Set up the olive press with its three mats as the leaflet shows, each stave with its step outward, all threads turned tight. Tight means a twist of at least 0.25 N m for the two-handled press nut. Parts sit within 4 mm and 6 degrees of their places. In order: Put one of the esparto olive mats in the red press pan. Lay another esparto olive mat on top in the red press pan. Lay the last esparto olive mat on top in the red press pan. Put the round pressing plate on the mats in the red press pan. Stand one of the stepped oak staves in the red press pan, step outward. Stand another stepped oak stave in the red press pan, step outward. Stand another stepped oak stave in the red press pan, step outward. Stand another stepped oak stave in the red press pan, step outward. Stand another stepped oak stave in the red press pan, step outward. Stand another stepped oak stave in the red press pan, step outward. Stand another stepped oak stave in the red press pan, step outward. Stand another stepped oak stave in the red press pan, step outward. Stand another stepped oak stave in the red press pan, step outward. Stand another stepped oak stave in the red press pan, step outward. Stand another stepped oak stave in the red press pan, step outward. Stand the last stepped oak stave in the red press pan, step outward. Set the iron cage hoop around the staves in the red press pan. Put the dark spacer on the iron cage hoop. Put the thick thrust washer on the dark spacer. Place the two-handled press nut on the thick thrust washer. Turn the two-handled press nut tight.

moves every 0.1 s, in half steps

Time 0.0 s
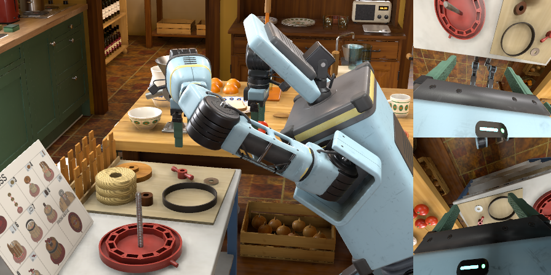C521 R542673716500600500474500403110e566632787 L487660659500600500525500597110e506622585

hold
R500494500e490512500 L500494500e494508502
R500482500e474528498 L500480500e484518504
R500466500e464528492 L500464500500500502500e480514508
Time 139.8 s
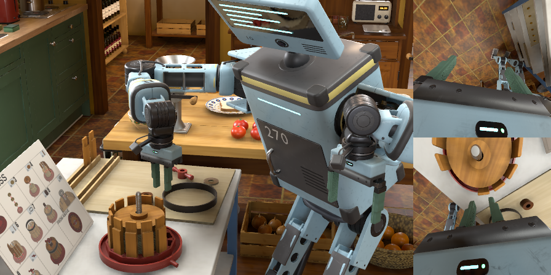C521 R469694654500600500419500558029e450635725 L580661552500600500441500581110e652634551

R448498615500490500500
R441498613500488500500
R437498608502488499500e533496614
R433498606502490499500e539494606
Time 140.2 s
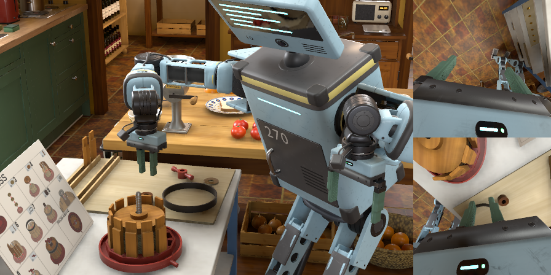C521 R456694678500600500414500551029e455636752 L580661552500600500441500581110e652634551

R430496606500490500500e546498598
R431498605501490502500
R430496603501490502500
R429500605500488500500
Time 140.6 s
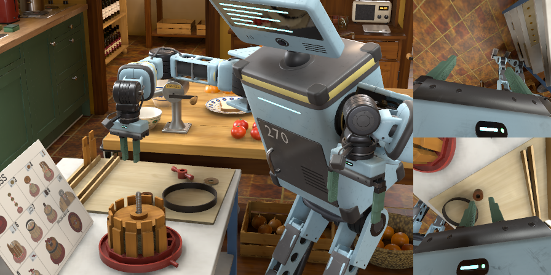C521 R441693701500600500411500545029e465636771 L580661552500600500441500581110e652633551

R429496605500488500500
R429496605501490502500
R429498605501490502500
R430498603501490502500
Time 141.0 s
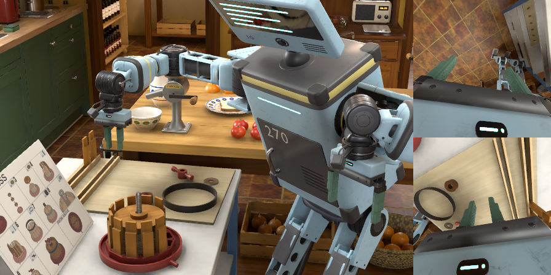C521 R426693723500600500407500538029e474636782 L580661552500600500441500581110e652633551

R429496605501488502500
R429496605501488502500
R429496602501490502500
R427498603501490502500
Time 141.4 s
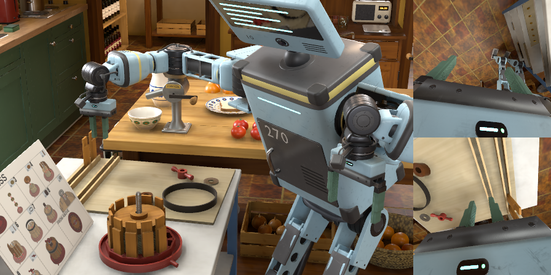C521 R411692746500600500405500530029e477636785 L580661552500600500441500581110e652633551

R427498603501488502500
R430498600501488502500
R435498594501490502500
R451508570501494502500
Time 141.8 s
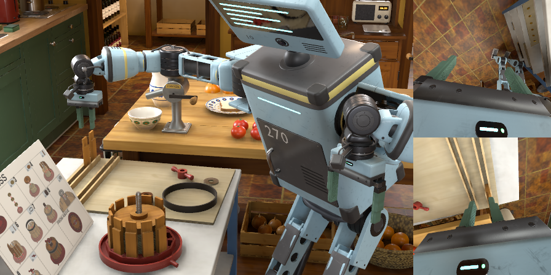C521 R397691767500600500403501523029e473637781 L580661552500600500441500581110e652633551

R471526540501496502500e480500483
R486530517e492498491
R493516504
hold
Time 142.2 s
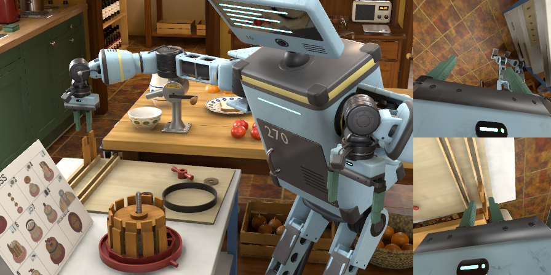C521 R395696770500600500402500522029e471637778 L580661552500600500441500581110e652633551

R500500500
hold
R500510500
R499526498
R499538498
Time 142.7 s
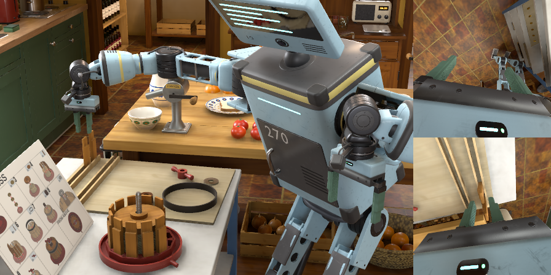C521 R395698770500600500402500522029e471637778 L580661552500600500441500581110e652633551

R500540500
R502536499
R502532499
R500524500
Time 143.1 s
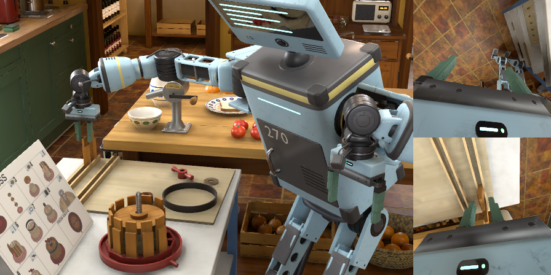C521 R395706770500600500402500522029e470639777 L580661552500600500441500581110e652633551

R500512500
hold
hold
R500500500500500500470
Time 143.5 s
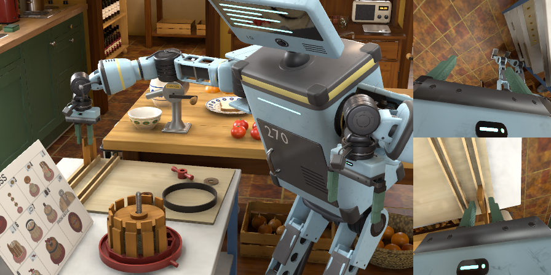C521 R395708770500600500402500522029e470639777 L580661552500600500441500581110e652633551

hold
hold
hold
hold
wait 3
